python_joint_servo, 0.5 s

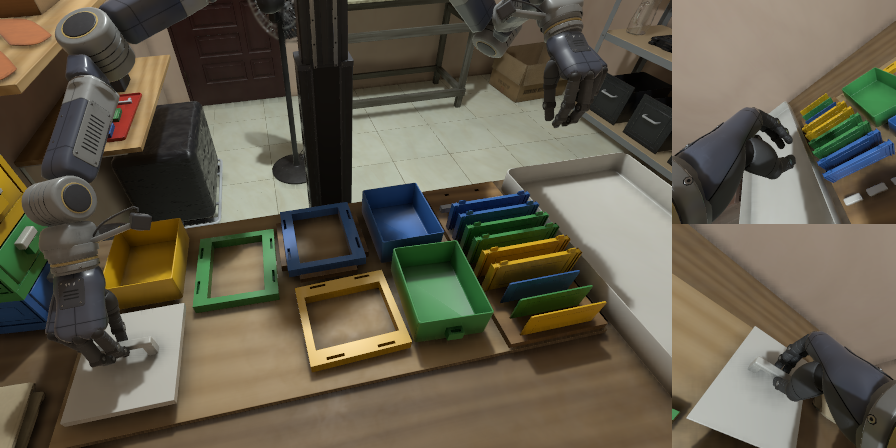R joints 53 70 -103 39 106 -29 -25, 637 -461 88, 6 3 -100, 100 1 6, 8, tips 16 35 124, 24 58 126, 6 58 125, -10 43 56, -22 42 51. L joints 91 48 -73 120 47 -75 11, 447 344 281, 18 0 -98, -98 0 -18, 16, tips 15 -31 125, 24 -62 125, 6 -62 125, -10 -40 66, -22 -39 60. Torso joints 703. Base. Camera 980 -164 627, -70 12 -70, 19 98 -2
right.servo_j([0.924, 1.226, -1.793, 0.676, 1.850, -0.501, -0.440])
right.gripper.move(0.008)
right.move_thumb(0.016, 0.035, 0.124)
right.move_index(0.024, 0.058, 0.126)
right.move_middle(0.006, 0.058, 0.125)
right.move_ring(-0.010, 0.043, 0.056)
right.move_little(-0.022, 0.042, 0.051)
left.servo_j([1.597, 0.842, -1.274, 2.098, 0.822, -1.312, 0.196])
left.gripper.move(0.016)
left.move_thumb(0.015, -0.031, 0.125)
left.move_index(0.024, -0.062, 0.125)
left.move_middle(0.006, -0.062, 0.125)
left.move_ring(-0.010, -0.040, 0.066)
left.move_little(-0.022, -0.039, 0.060)
torso.move(0.703)
base.move(0.000, 0.000, 0.000)

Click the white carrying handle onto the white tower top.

right.servo_j([0.905, 1.201, -1.770, 0.633, 1.860, -0.502, -0.482])
right.gripper.move(0.000)
right.move_thumb(0.021, 0.074, 0.103)
right.move_index(0.020, 0.037, 0.116)
right.move_middle(0.005, 0.040, 0.116)
right.move_ring(-0.010, 0.043, 0.055)
right.move_little(-0.021, 0.042, 0.051)
left.servo_j([1.590, 0.844, -1.274, 2.095, 0.819, -1.312, 0.200])
left.move_thumb(0.015, -0.031, 0.124)
left.move_index(0.023, -0.062, 0.125)
left.move_little(-0.021, -0.039, 0.060)
